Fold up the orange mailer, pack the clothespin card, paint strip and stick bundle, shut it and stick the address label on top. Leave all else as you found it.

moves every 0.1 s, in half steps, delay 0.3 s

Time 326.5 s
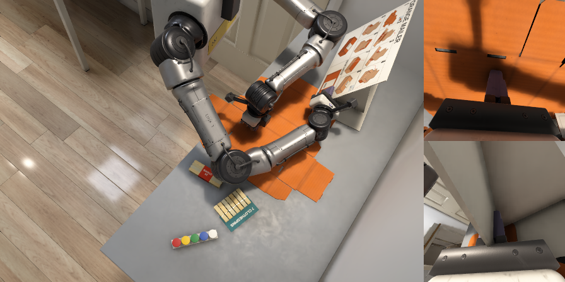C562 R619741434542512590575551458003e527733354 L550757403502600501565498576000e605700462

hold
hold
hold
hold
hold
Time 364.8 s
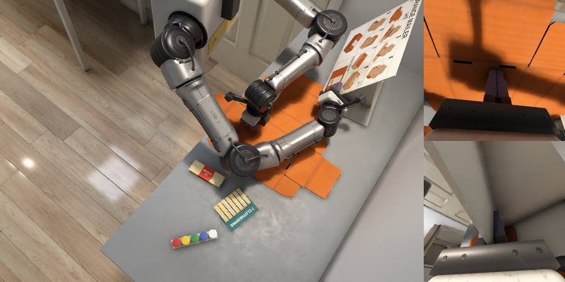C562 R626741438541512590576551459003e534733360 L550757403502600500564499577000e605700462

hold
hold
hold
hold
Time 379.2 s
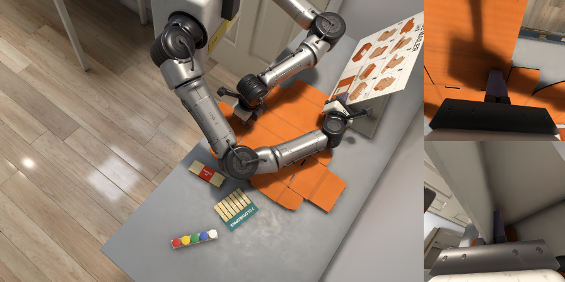C562 R630740426544512589573553456003e532732357 L544757408502600500564499577000e604702461

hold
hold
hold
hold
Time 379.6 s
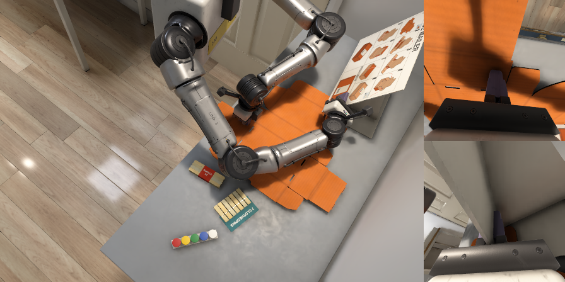C562 R630740426544512589573553456003e532732357 L544757408502600500564499577000e604702461

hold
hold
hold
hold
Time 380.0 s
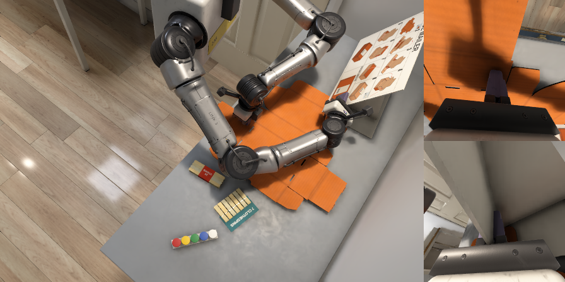C562 R630740427544512589573553456003e532732357 L544757408502600500564499577000e604702461

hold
R512504505
hold
hold
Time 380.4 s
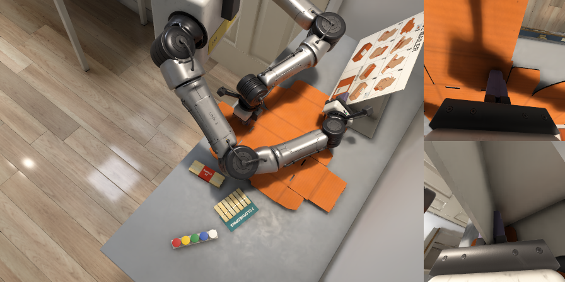C562 R630740427544512589573553456003e532732357 L544757408502600500564499577000e604702461

hold
hold
hold
hold
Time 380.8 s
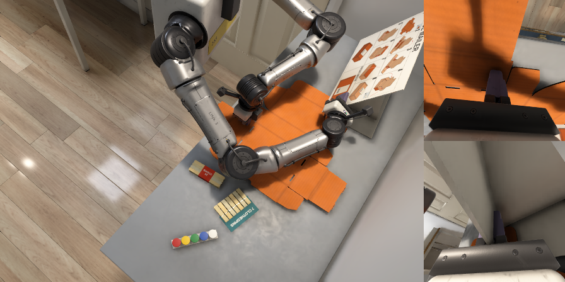C562 R630740427544512589573553456003e532732357 L544757408502600500564499577000e604702461

hold
hold
hold
hold
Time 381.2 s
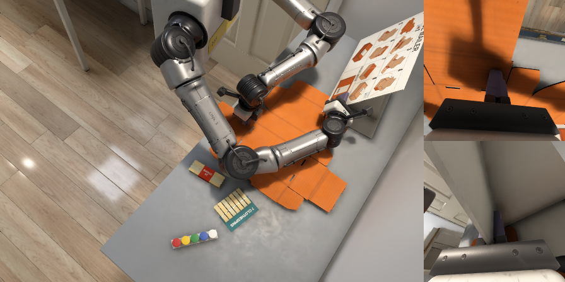C562 R630740427544512589573553456003e532732357 L544757408502600500564499577000e604702461

hold
R512504505
hold
hold
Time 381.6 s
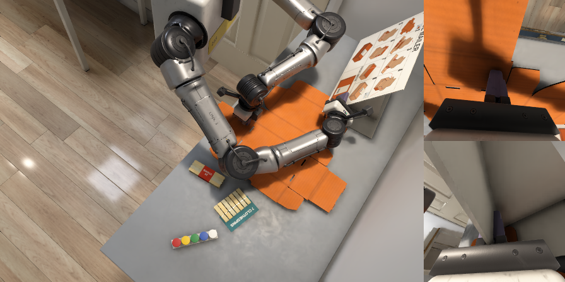C562 R630740427545512589573553456003e532732357 L544757408502600500564499577000e604702461

hold
R512504505
hold
R514502505
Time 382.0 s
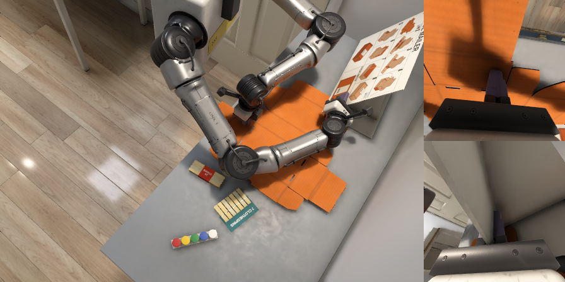C562 R630740427545512589573553456003e533732357 L544757408502600500564499577000e604702461

hold
hold
hold
hold
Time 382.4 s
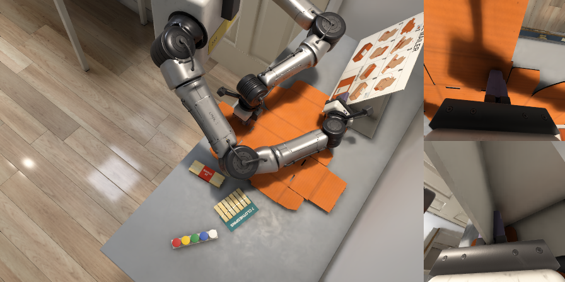C562 R630740427545512589573553456003e533732357 L544757408502600500564499577000e604702461

R514504505
hold
hold
hold
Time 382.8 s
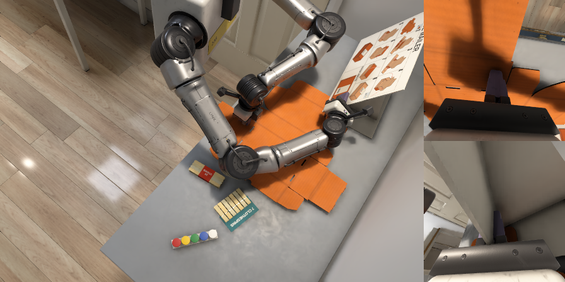C562 R630740427544513589573553456003e533732357 L544757408502600500564499577000e604702461

hold
hold
hold
hold
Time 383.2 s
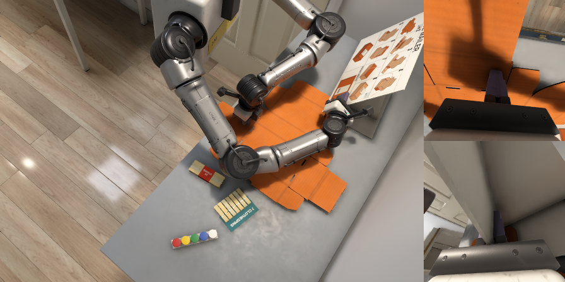C562 R630740427544513589573553456003e533732357 L544757408502600500564499577000e604702461

hold
hold
R514504505
hold
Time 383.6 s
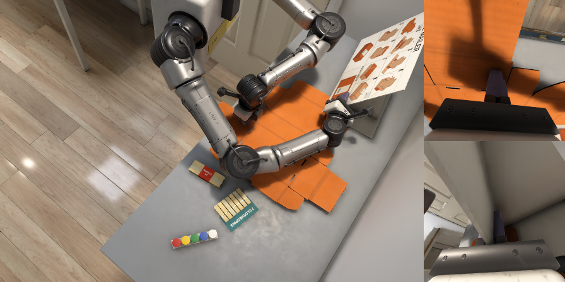C562 R630740427544513589573553456003e533731357 L544757408502600500564499577000e604702461

hold
hold
hold
hold
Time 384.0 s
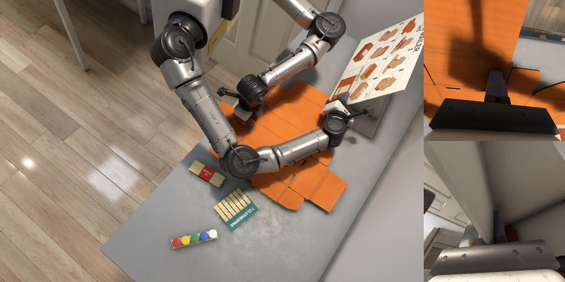C562 R630740427544513589572553456003e533731357 L544757408502600500564499577000e604702461

hold
hold
R514504505
hold
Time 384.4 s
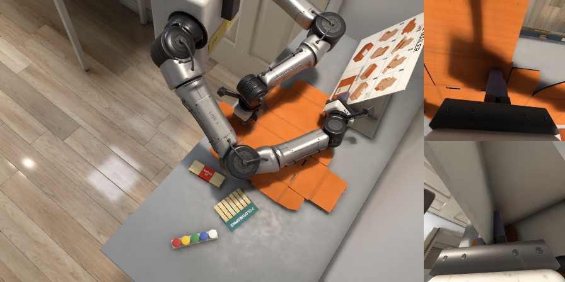C562 R630740427544513589572553456003e533731357 L544757408502600500564499577000e604702461

hold
hold
hold
hold
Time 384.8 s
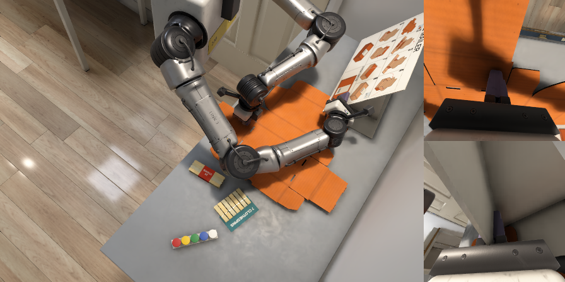C562 R630740427544513589572553456003e533731357 L544757408502600500564499577000e604702461

hold
R514504505
hold
hold
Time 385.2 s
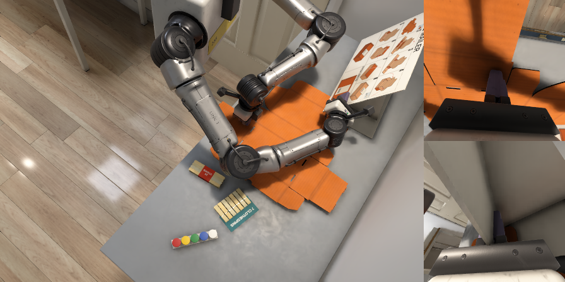C562 R630740427544513589572553456003e533731357 L544757408502600500564499577000e604702461

hold
hold
hold
R514504505
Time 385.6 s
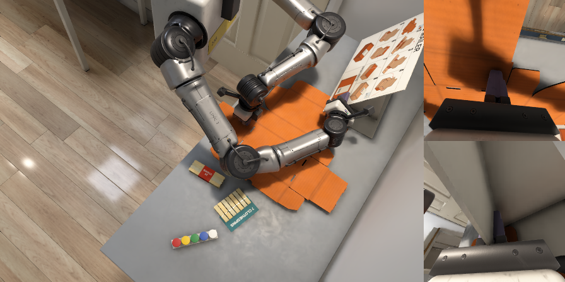C562 R630740427544514589572553456003e533731358 L544757408502600500564499577000e604702461

hold
hold
hold
hold
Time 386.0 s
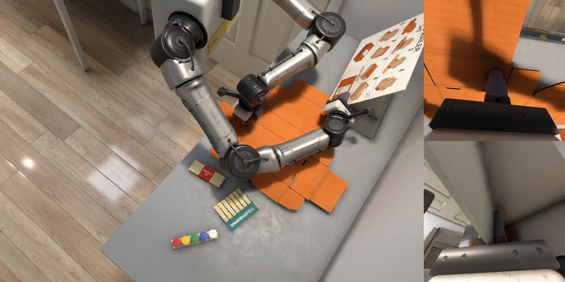C562 R631740427544514589572553456003e533731358 L544757408502600500564499577000e604702461

hold
R514504505
hold
hold
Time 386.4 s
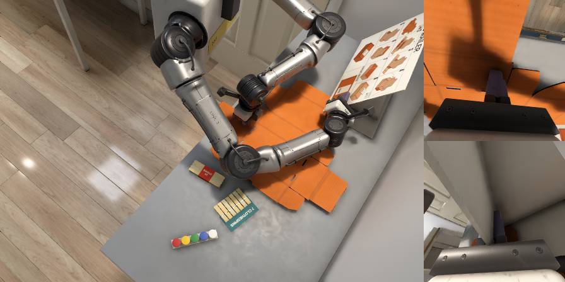C562 R631740427544514589572553456003e534731358 L544757408502600500564499577000e604702461

hold
hold
R514504505
hold
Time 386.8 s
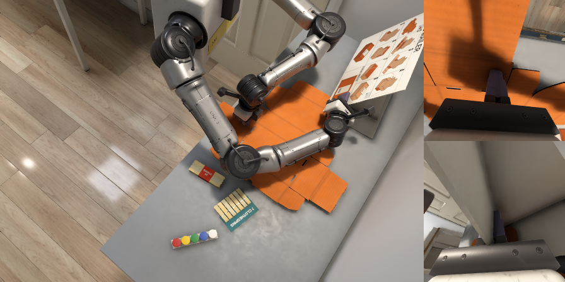C562 R631740427544514589572553456003e534731358 L544757408502600500564499577000e604702461

hold
hold
hold
hold
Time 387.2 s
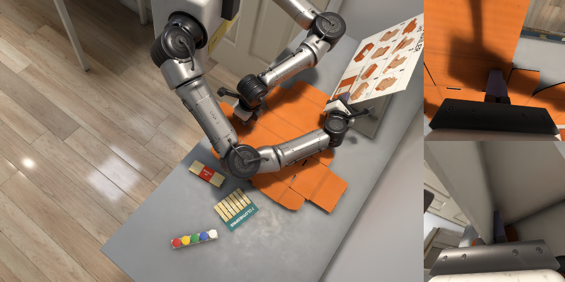C562 R631740427544514589572553456003e534731358 L544757408502600500564499577000e604702461

R514504505
hold
hold
hold
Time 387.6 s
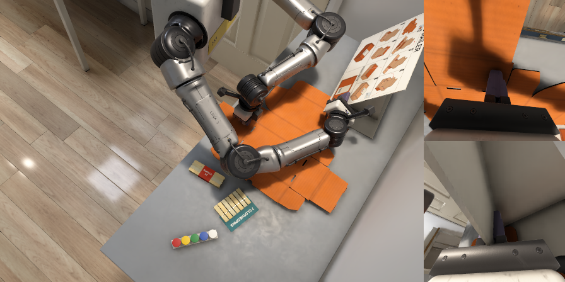C562 R631740427544514589572553456003e534731358 L544757408502600500564499577000e604702461

hold
hold
R514504505
hold
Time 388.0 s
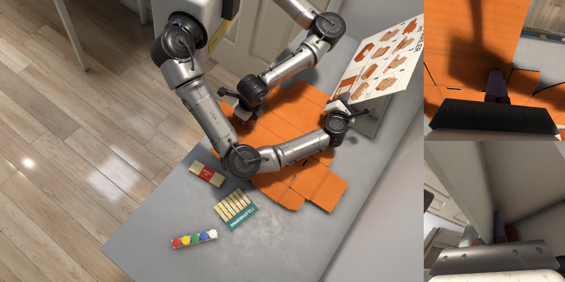C562 R631740427544514589572553456003e534731358 L544757408502600500564499577000e604702461

hold
hold
hold
hold
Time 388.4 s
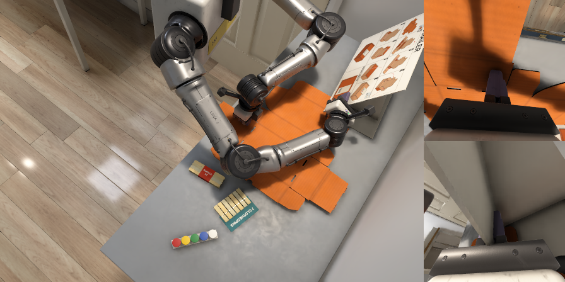C562 R631740427544514589572553456003e534731358 L544757408502600500564499577000e604702461

hold
R514504505
hold
hold
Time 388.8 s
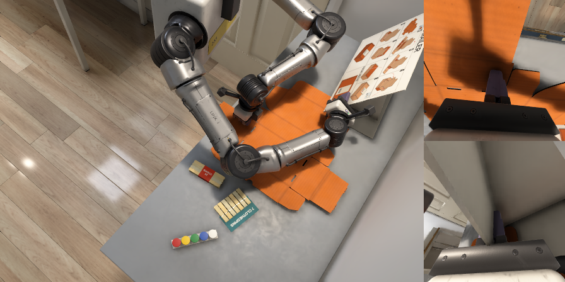C562 R631740427544514589572553456003e534731358 L544757408502600500564499577000e604702461

hold
hold
hold
hold
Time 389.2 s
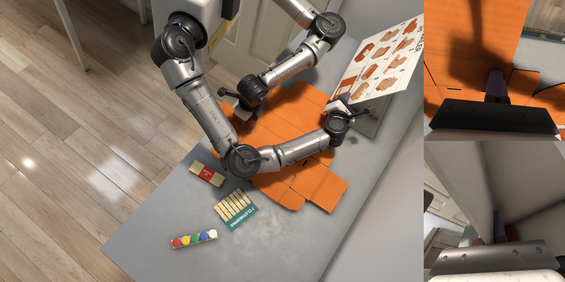C562 R631740427544514589572553456003e534731358 L544757408502600500564499577000e604702461

hold
hold
R514504505
hold
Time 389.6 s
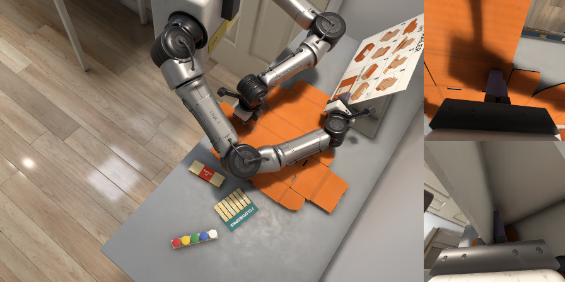C562 R631740427544514589572553456003e534731358 L544757408502600500564499577000e604702461

hold
hold
hold
hold
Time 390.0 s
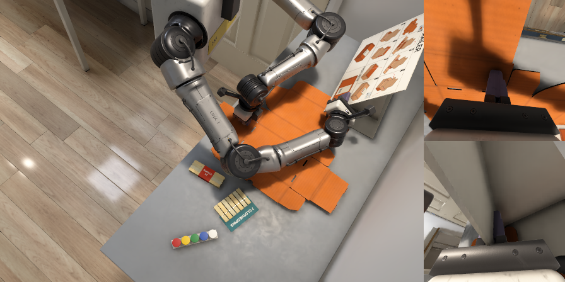C562 R631740427544514589572553456003e534731358 L544757408502600500564499577000e604702461

hold
R513504507
hold
hold
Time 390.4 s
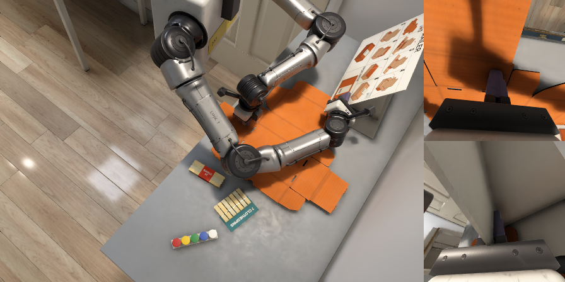C562 R631740427544514589572553456003e534731358 L544757408502600500564499577000e604702461

hold
hold
hold
hold
